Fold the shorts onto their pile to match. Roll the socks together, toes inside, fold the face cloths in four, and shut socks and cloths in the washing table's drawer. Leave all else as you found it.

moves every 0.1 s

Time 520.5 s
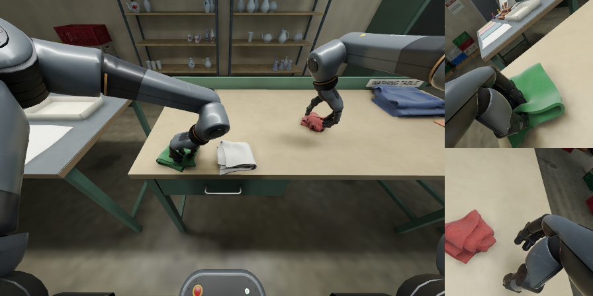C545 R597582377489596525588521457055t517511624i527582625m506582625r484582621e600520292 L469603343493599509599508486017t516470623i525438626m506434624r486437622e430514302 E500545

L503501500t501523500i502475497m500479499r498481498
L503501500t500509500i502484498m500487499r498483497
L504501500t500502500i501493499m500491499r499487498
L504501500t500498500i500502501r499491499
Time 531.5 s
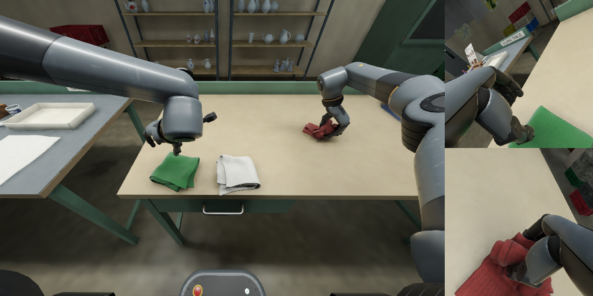C545 R618602380492599514580515441016t517525624i524558625m506557625r487552621e595537301 L459584335484598514575521437053t517488623i527418625m506418625r484418621e413502283 E500545

R500484500t499507499i500503499m500503499r499508499
R500482500t499507499i500503499m500503499r499508500
R500481500500499499500t500507499m500502499r499506500
R499481499499498498500t500507500
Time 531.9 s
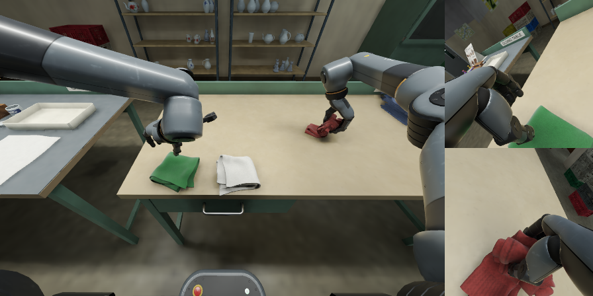C545 R618594380492599515580515442016t517530624i525562625m506562625r486561621e595533300 L459584335484598514575521437053t517488623i527418625m506418625r484418621e413502283 E500545

R498481497498497497500t500504500i500500499r500499500
R497480496498497497500t500506498i500497499m500498499r501494500
R497480495498497497500t501509497i499494499m500496499r501493500
R496480493498496497500
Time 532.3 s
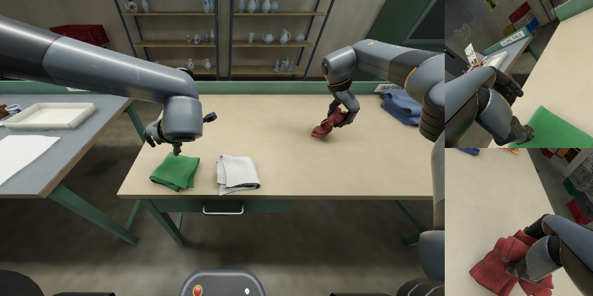C545 R617585379496599512583510445014t517532623i525563624m506562625r486558621e595528299 L459584335484598514575521437053t517488623i527418625m506418625r484418621e413502283 E500545

R495481492497497496500t501510498i499493499m500495499
R495482491497497496500m500496499
R494483490498497497500t500508498i500495499m500497499
R494484489499497498500t500507498m500497499r500498499
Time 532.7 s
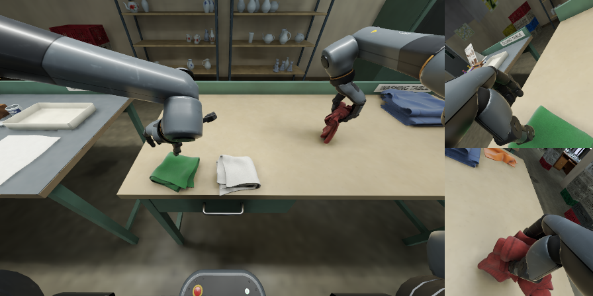C545 R615578375501600508586504449012t517533624i525561625m506561625r487557622e597522295 L459584335484598513575521437053t517488623i527418625m506418625r484418621e413502283 E500545

R494485489498497498500t500505499i500496499r500497499
R495487490498498497500t500504499i500497499
R496492494
Rt500504499m500498499
